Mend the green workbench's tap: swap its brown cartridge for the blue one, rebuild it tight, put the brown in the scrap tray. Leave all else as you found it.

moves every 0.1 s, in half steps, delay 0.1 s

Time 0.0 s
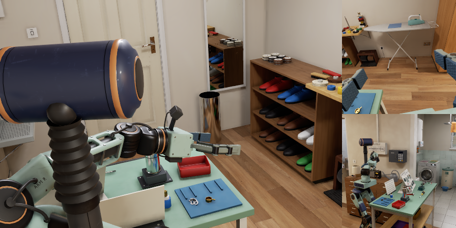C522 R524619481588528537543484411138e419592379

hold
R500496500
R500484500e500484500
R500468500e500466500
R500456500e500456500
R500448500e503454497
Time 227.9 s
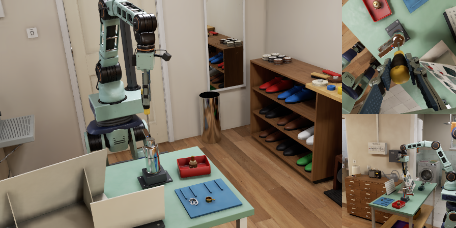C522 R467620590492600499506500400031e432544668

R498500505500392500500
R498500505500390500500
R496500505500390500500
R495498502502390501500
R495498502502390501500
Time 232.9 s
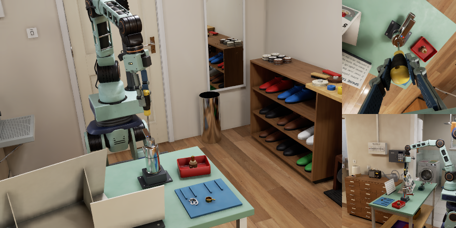C522 R464621591509599494544502590031e418540672

R496460500500510500500
R486448502502516496500
R471442507501522494500
R450454515500534489500
R495494511498500499500
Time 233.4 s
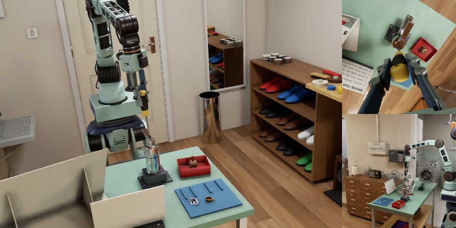C522 R461621591510600498552497585032e417540672

R508492506498488504500
hold
hold
hold
R497482503
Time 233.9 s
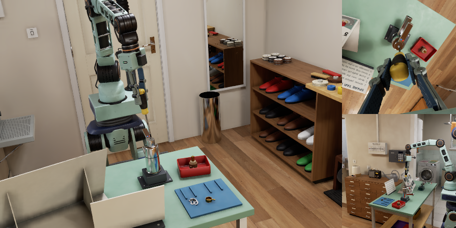C522 R461619592509600497551497586031e417539672

R495462502500504500500
R485464504502510496500
R471484507504518495500
R451512511508530492500
R434532515511542490500
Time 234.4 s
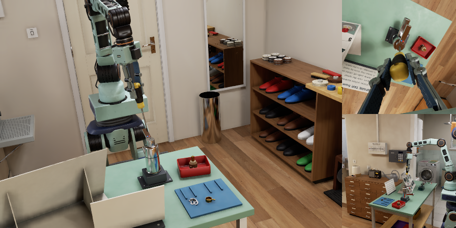C522 R456614593512599498560494580031e416538675

R419542519515550487500
R412548520516556488500
R410552521518558488500
R408552520520558489500
R410552519523558488500
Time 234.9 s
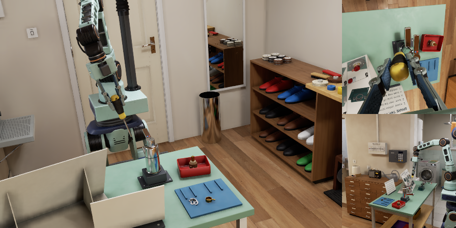C522 R433626598525597504589476539031e410536680

R410554519526560490500
R415560519531566490500
R423568516535572489500
R433572512542574490500
R441574509546576490500
